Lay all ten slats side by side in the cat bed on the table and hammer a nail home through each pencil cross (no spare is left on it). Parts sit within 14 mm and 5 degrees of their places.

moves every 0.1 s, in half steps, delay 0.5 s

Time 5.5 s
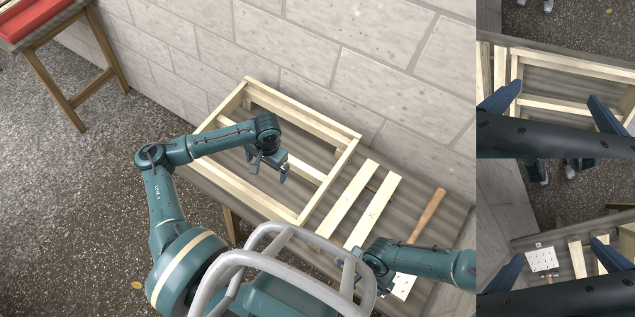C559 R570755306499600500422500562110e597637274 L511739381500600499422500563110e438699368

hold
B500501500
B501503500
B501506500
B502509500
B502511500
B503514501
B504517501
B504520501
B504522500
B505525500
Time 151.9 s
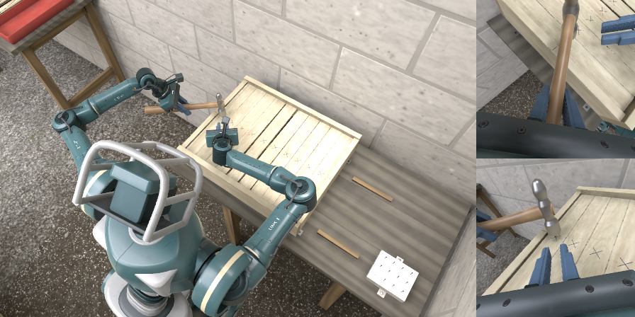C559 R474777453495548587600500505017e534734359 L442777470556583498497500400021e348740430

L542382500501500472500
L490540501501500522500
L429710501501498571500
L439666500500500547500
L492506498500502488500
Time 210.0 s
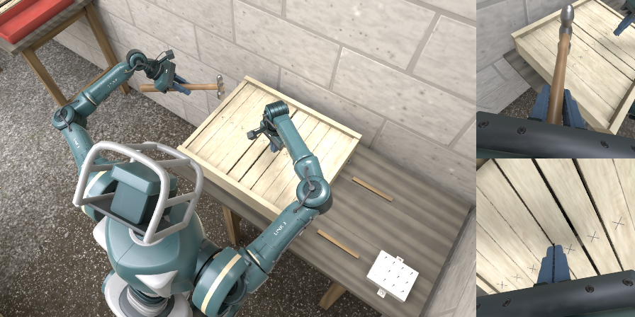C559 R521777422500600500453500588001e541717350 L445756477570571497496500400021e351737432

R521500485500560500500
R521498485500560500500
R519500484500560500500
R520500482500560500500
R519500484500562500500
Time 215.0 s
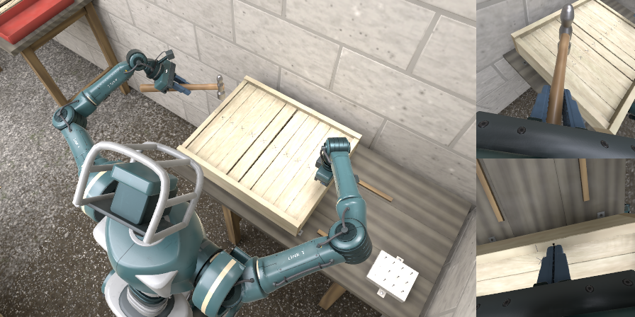C559 R560780391500600500440500420001e556707318 L445756477570571497496500400021e351737432

hold
hold
hold
R500504500
R500506500
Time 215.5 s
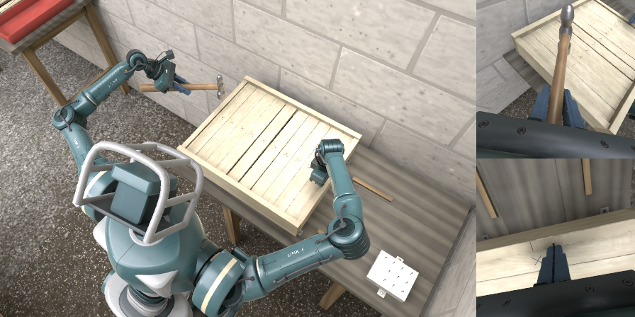C559 R558784392500600499440500420001e556709320 L445756477570571497496500400021e351737432

R500506500
hold
hold
hold
R500502500
R500506500
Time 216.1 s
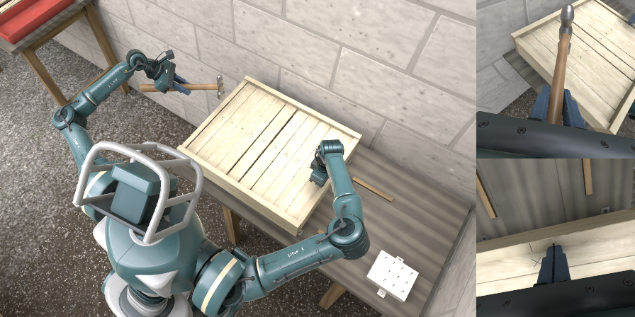C559 R558785392500600500440500420001e556709320 L445756477570571497496500400021e351737432

hold
L500498500
hold
hold
R499504497
R499500497
hold
R500500500
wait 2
R510492492
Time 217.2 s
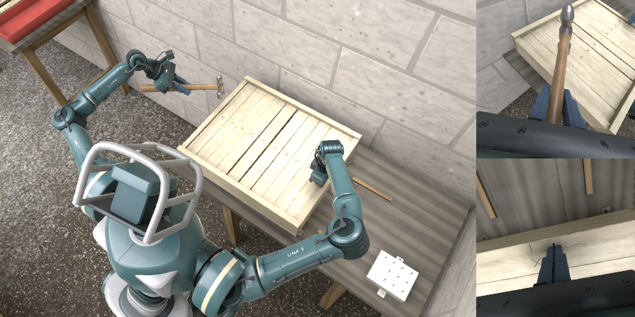C559 R558785392500600500440500420001e556709320 L445756477570571497496500400021e351737432

R521484485
R521490485
R511502490
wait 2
R500500500
hold
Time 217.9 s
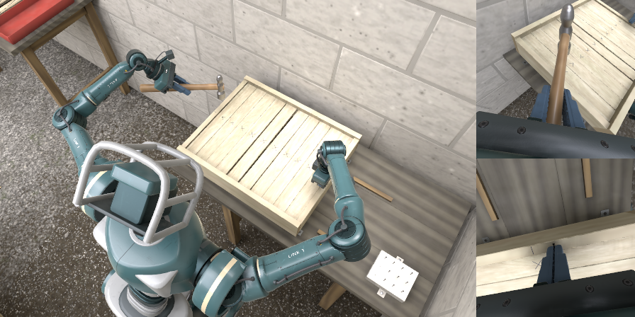C559 R561784390500600500440500420001e557709318 L445756477570571497496500400021e351737432

hold
R500504500
R500506500
hold
R500502500
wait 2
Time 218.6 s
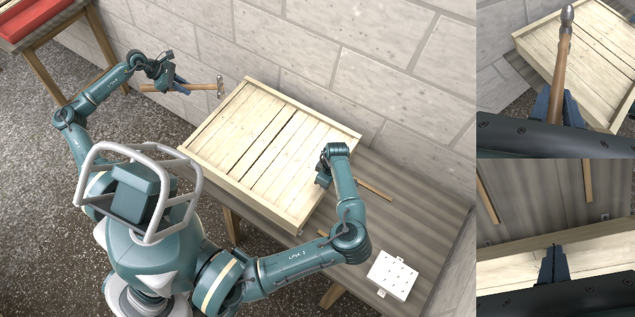C559 R562785390500600500440500420001e557710317 L445756477570571497496500400021e351737432

R500502500
R500506500
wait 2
R501504498
R501502498
R501500498
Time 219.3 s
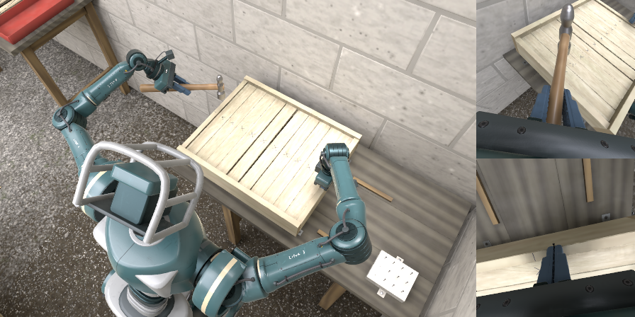C559 R562785390500600500440500420001e557710318 L445756477570571497496500400021e351737432

hold
hold
hold
R500498500
hold
R496496502
R493498503
hold
R497504501
R500504500
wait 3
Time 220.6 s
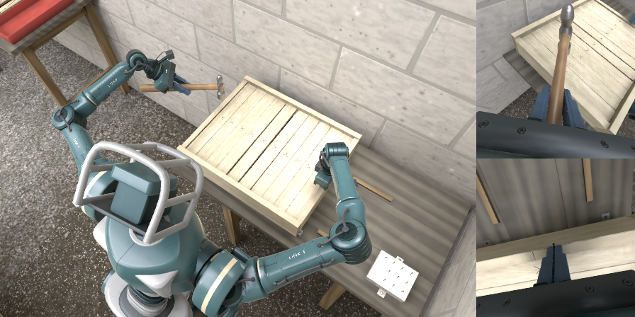C559 R561785390500600500440500420001e557710318 L445756477570571497496500400021e351737432

hold
hold
hold
R501502498500500500515
hold
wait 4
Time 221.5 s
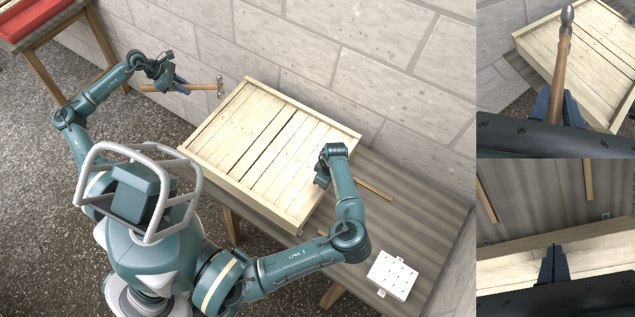C559 R561785390500600500440500420003e557710318 L445756477570571497496500400021e351737432

R498490499502500501500
R499482497502500504500
R500482500509500512500
R499492502515500521500
R496498502519500526500
R496498502521500527500
R496496502520500529500
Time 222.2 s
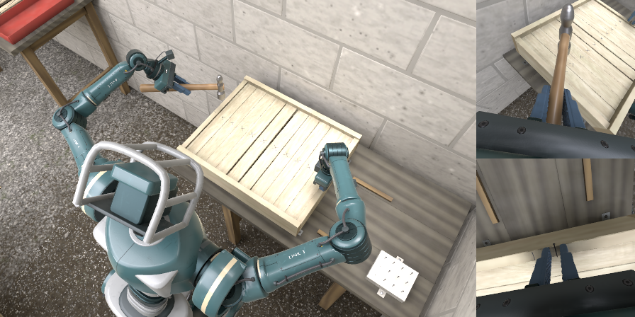C559 R561784390499600500440500420016e557710317 L445756477570571497496500400021e351737432

R499496502520500529500
R499496502523500528500
R497496501523500528500
R497496501520500529500
R497494501520500529500
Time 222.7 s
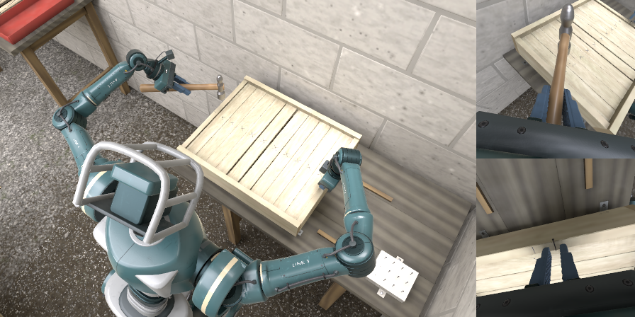C559 R561782391479597515440500420016e561716308 L445756477570571497496500400021e351737432

R499494502519500526500
R499496502519500523500
R499504502511500516500
R500512500505500508500
hold
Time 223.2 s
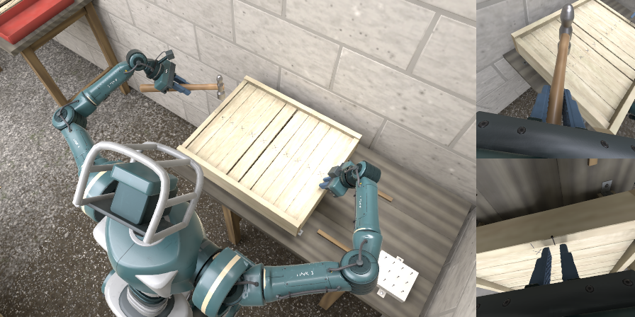C559 R560781391456583533440500420016e563724301 L445756477570571497496500400021e351737432

R499504497
hold
hold
R500504500
R500506500
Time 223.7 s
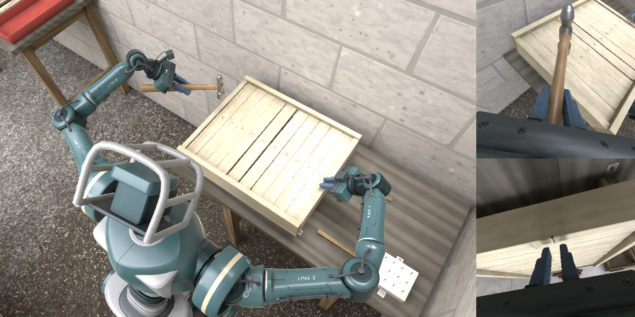C559 R560782391444572542440500420016e563729300 L445756477570571497497500400021e351737432

R500506500
hold
hold
hold
hold
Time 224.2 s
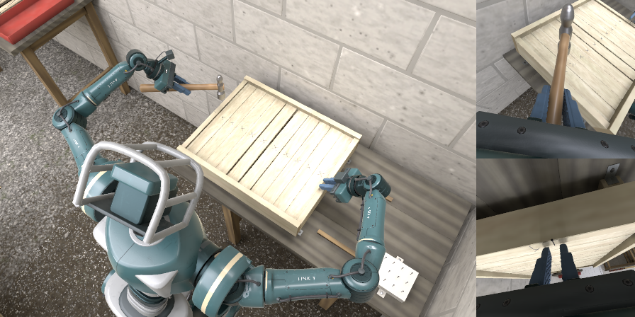C559 R560783391444572542440500420016e563729300 L445756477570571497496500400021e351737432

hold
R500498500
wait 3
R498504499
R498506499
R500506500
hold
hold
R500502500
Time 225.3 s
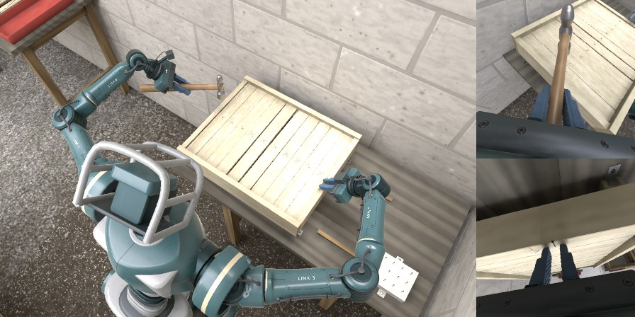C559 R560783391444572542440500420016e563729300 L445756477570571497496500400021e351737432

R500500500
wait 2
R505496496
R510494495
R514496492
R512500491
R507506492
R502510497
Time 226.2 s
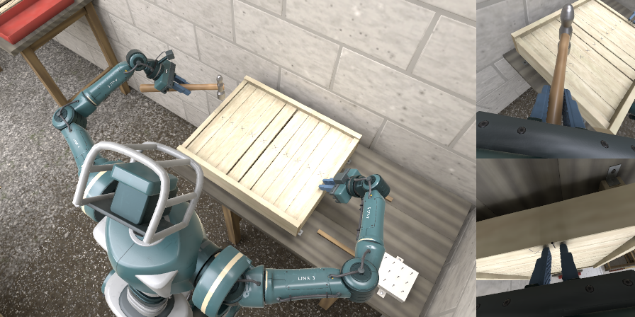C559 R560784391444572541440500420016e563729300 L445756477570571497497500400021e351737432

R500508500
hold
hold
hold
R500500500500500500493
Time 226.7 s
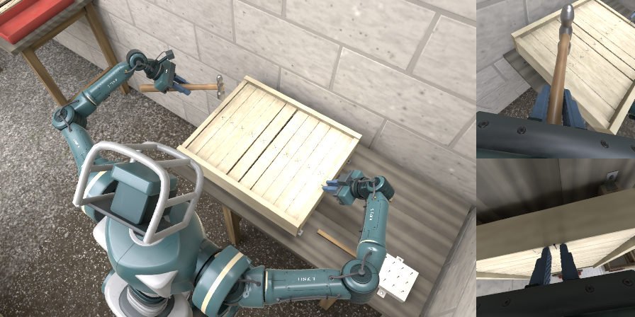C559 R562784389444572542440500420016e563730299 L445756477570571497496500400021e351737432

hold
hold
R500500500500500500497
hold
R500500500500500500497
hold
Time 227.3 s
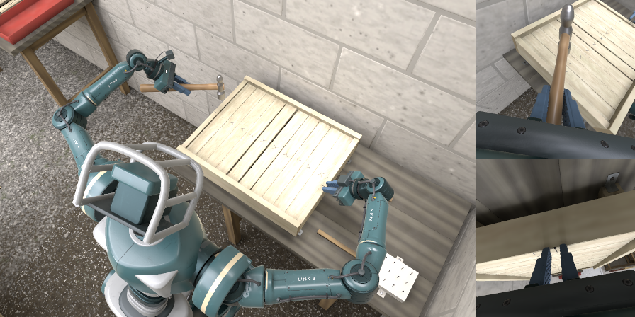C559 R563785389444572542440500420010e563730299 L445756477570571497496500400021e351737432

hold
hold
hold
R501484498
R502470497e499482497
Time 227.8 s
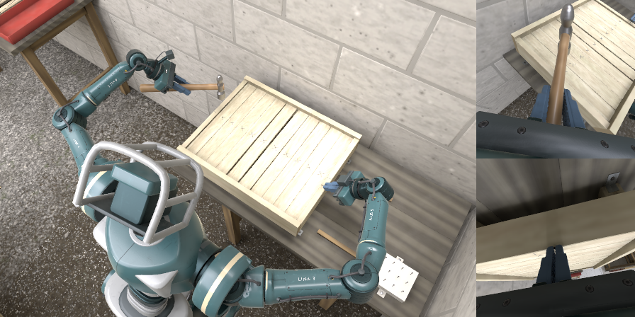C559 R563785390444572542440500420002e563730299 L445756477570571497496500400021e351737432

R505466496495500490500
R505470496486500480500
R506468494476500467500
R506466494468500457500
R505466496465500453500
R503470499467498454500
R495474504475484461500
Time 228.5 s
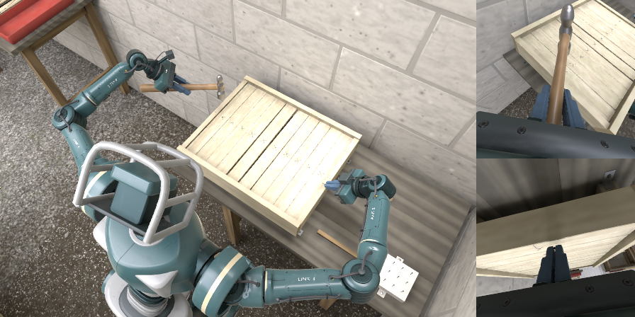C559 R563779389448576540440500420002e563725299 L445756477570571497497500400021e351737432

R485480510484466469500
R476490516488452477500
R472494523493446481500
R468498525493444484500e484484542
R467500527496444484500
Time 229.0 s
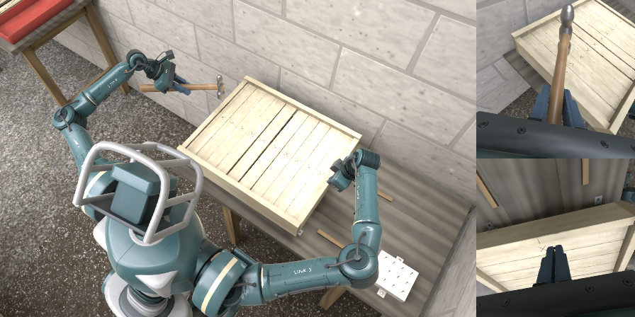C559 R564771388481597514442501419002e559711308 L445756477570571497497500400021e351737432

R467500527499444483500
R466500529501444482500
R467500531503444483500
R467498531505444484500
R466500533506442483500
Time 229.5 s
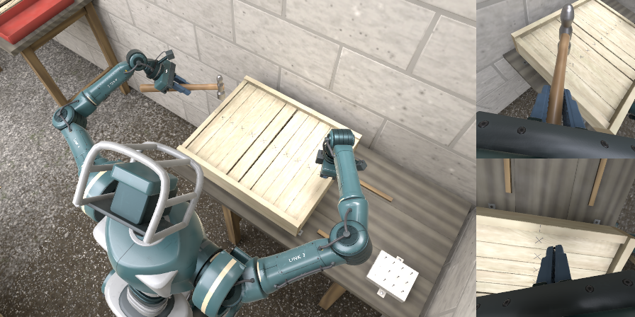C559 R558769394497600501484500401002e555706319 L445756477570571497496500400021e351737432

R467500531508444484500
R463498534509444485500
R463498534512444488500e494494506
R463498534512444488500
R465498535514444488500
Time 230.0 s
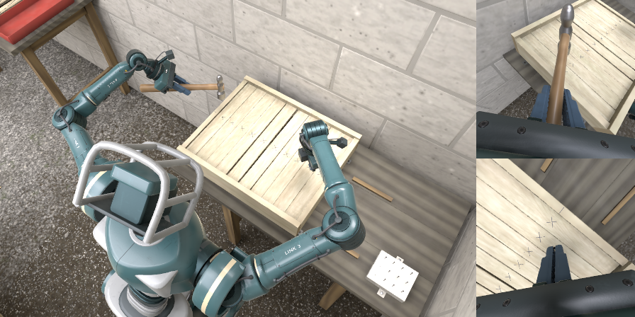C559 R549769402512599505535501406002e552704325 L445756477570571497496500400021e351737432

R462498535515444490500
R461498533514444492500
R459498533516444493500
R459498533518444494500
R458500535518442497500
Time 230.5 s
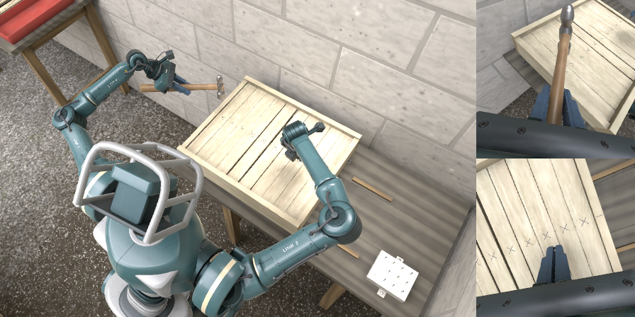C559 R539768411518596523577501437002e551704327 L445756477570571497496500400021e351737432

R455500536518446497500
R446502542520466498500e496510518
R436506552522484502500
R430508558522496502500
R430510561522500502500
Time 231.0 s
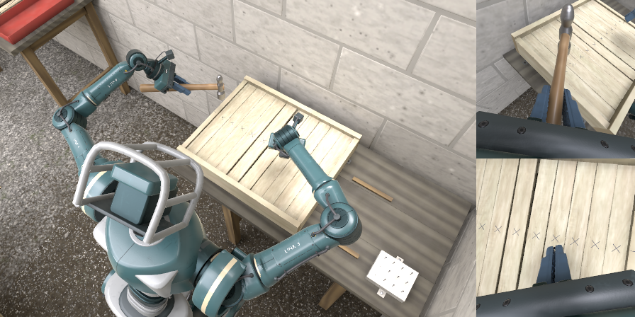C559 R529768420506590544599501484002e553709327 L445756477570571497496500400021e351737432

R430510561522500502500
R430510558524500503500
R430510558524502503500e465518554
R430510558524500503500
R429510560522500502500
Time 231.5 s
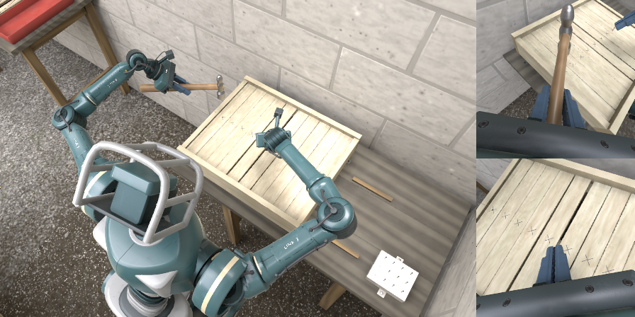C559 R513770434496580560600501506002e549712337 L445756477570571497496500400021e351737432

R431510559521500504500
R438512551521500504500
R450520540518500501500e467544536
R471530525512500500500
R489536510
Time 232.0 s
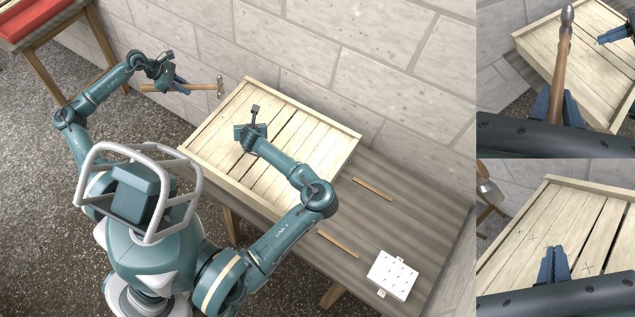C559 R495773450495566575600501506002e540719352 L445756477570571497496500400021e351737432

R500524500
R501508498
hold
hold
L518506494
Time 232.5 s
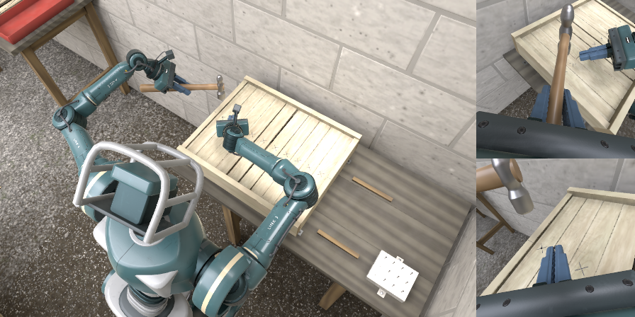C559 R482778461494554584600502506002e533730360 L445756477570571497496500400021e351737432

L536514491
L548524487
L549526488
L537532490
L520530494
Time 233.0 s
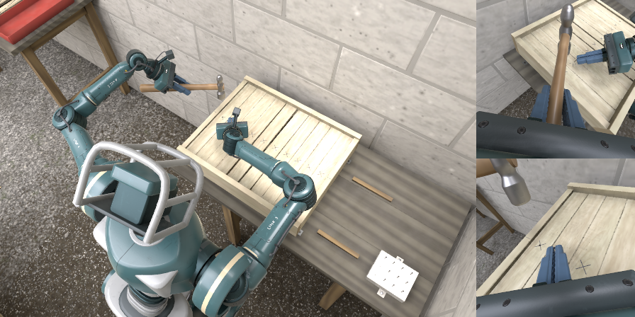C559 R482780460494554584600502506002e533731360 L446757476570571498497500400021e351737432

L508518498
L503504499
hold
hold
hold
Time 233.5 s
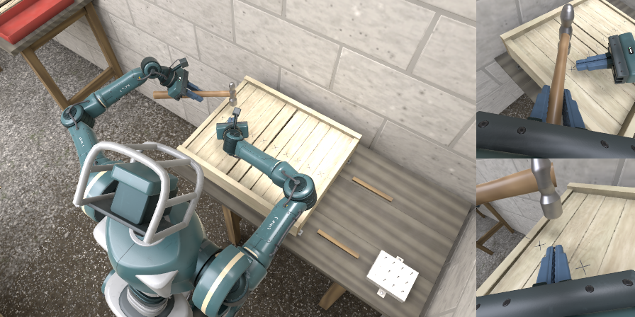C559 R482780460494554584600502506002e533731360 L456765474570571497497500400021e356740435

R500500500
hold
L497494501
hold
L500496500
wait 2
R500506500
R500512500
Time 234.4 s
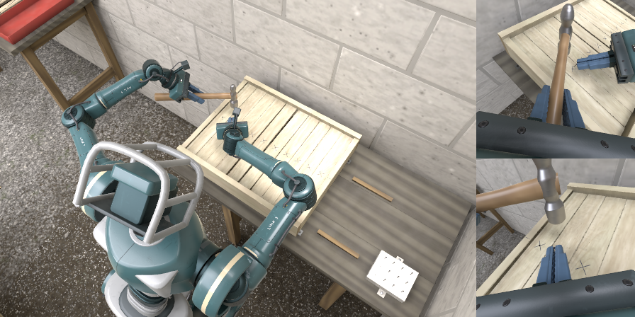C559 R482780460494554584600502506002e533731360 L456765474570571497497500400021e356740435

R501514498
R501512498
R500512500
R500510500
R500514500
R500518500
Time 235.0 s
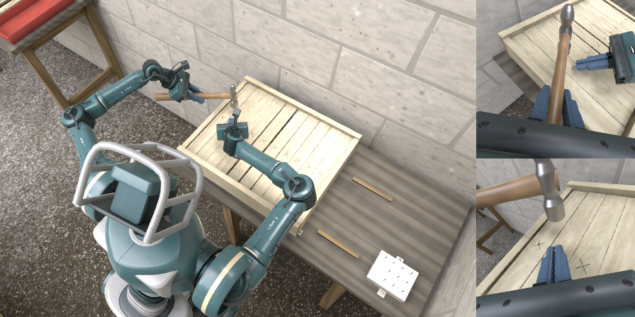C559 R482782460494554584600502506002e533732360 L457766474570571497497500400021e356740435

R502522501
R502524501
hold
hold
R503526499488502500500
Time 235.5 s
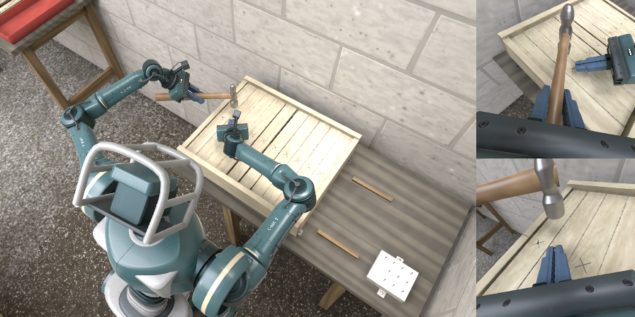C559 R482783460494553585600502506002e533734360 L457765473570571497496500400021e356740435

R503528499484502500500e488482509 Le498500499
hold
hold
hold
R503528499487500499500
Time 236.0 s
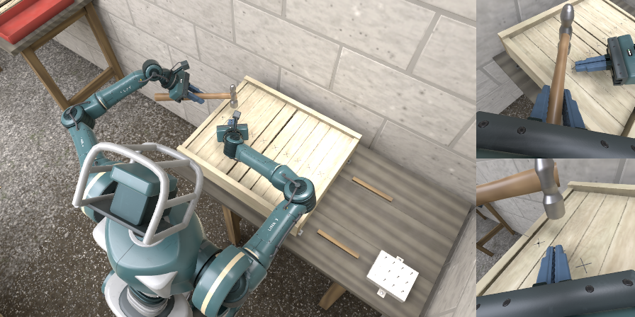C559 R482783460494553585600502506002e533734360 L456765473570571497497500400021e356740435

R501530498482500499500
hold
hold
hold
R503532499486502501500
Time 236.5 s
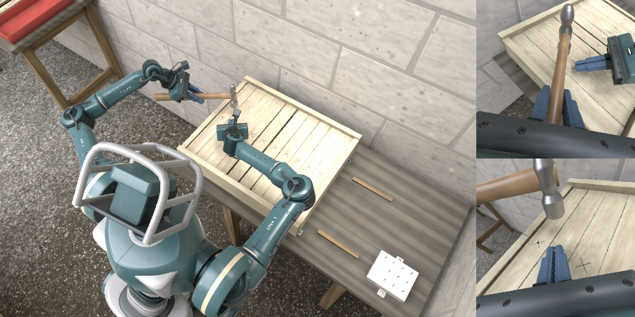C559 R482783460494556582600502506002e532731360 L456765473570571497496500400021e356740435

R504532498483502501500
hold
R501530498489500498500
hold
hold
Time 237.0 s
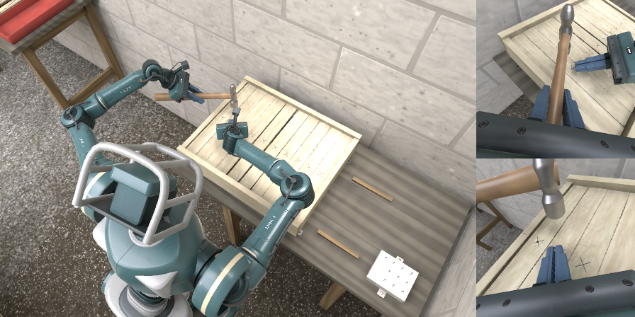C559 R482783460494560580600502506002e531729361 L457765473570571497496500400021e356740435

R502518501
R502508501
hold
R499506502
hold
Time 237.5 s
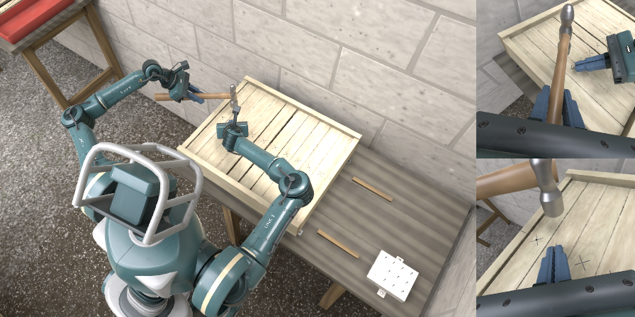C559 R482784460494563578600502506002e531728361 L456765473570571497497500400021e356740435

hold
R500506500500500500508
hold
R500508500
R500510500497500501500
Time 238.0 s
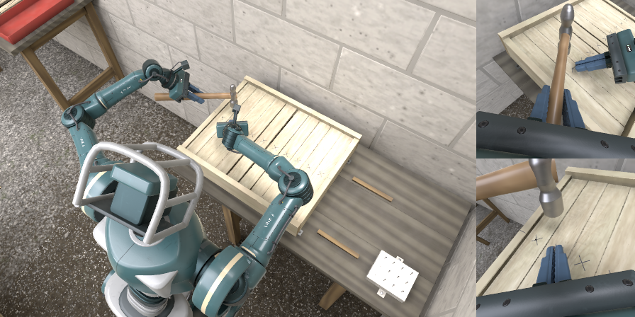C559 R482784460495565576600502505002e530727362 L457765474570571497497500400021e356740435

R500512500
R500514500497500501508
R498516499
R497512501500500500508
hold
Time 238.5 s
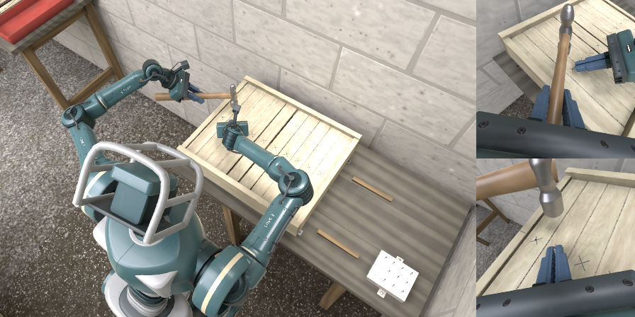C559 R482784460495564577600502505003e530727362 L457765474570571497497500400021e356740435

R498508499
hold
hold
hold
hold
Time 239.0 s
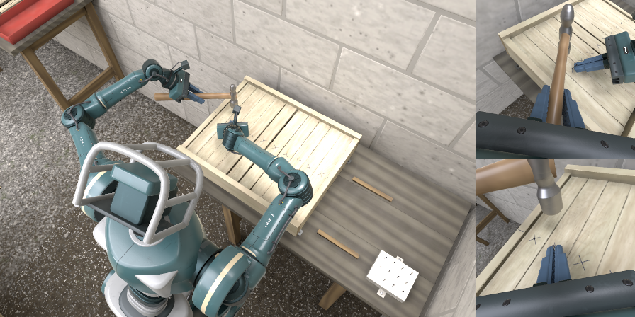C559 R482785460495564577600502505001e530728362 L457765474570571497496500400021e356740435

R498510499
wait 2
R498508499497500501492
R498506499496500500500
R500506500487500499500e487480506
R499504502479500499500
R499504502475500499500
R499504502473500498500
R499504502473500498500
R499504502475500499500
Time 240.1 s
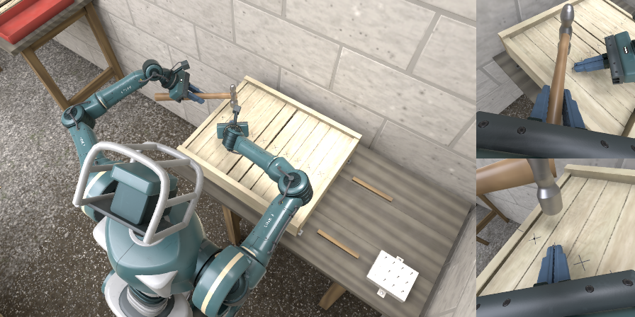C559 R482785460495567574600502505000e529727362 L457766474570571497497500400021e356740435

R499506502484500500500
hold
R498508499
hold
hold
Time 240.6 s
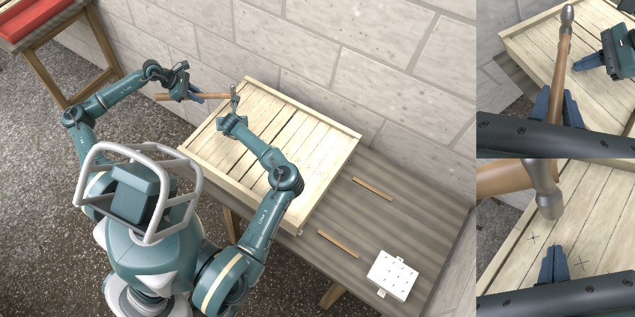C559 R482785461496582558600502505000e522724366 L457766474570571497497500400021e356740435

hold
R500506500500500500500
R500506500504500500500
R500506500512500500500
R500506500516500500500
R500508500518500501500
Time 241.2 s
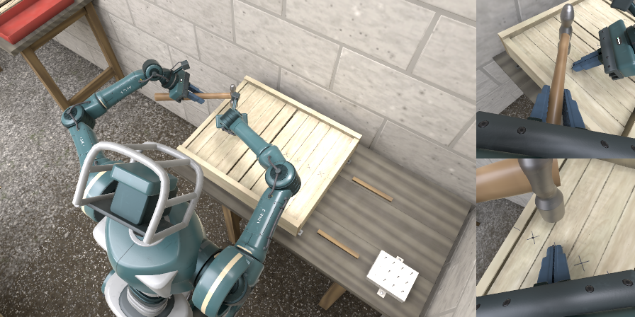C559 R482785461496583556600502505000e522724367 L457765474570571497496500400021e356740435

R499508502516500500500
R499506502513498501500e508498495
R499506502508498502500
R500506500
hold
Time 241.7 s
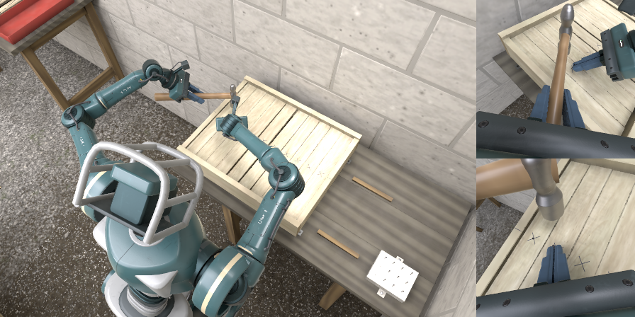C559 R482785461496576565600502505000e525723365 L457766474570571497497500400021e356740435

hold
R498502499
R500500500
R499498497489500498500
R499498497480502497500
R499498497478500498500
R500498496479500499500
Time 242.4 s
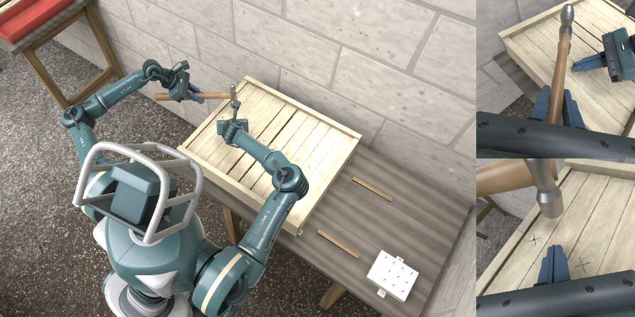C559 R482785461494571570600502505000e526723364 L457766474570571497497500400021e356740435

R499500497487500499500
R498502499
R500506500
R501508498
hold
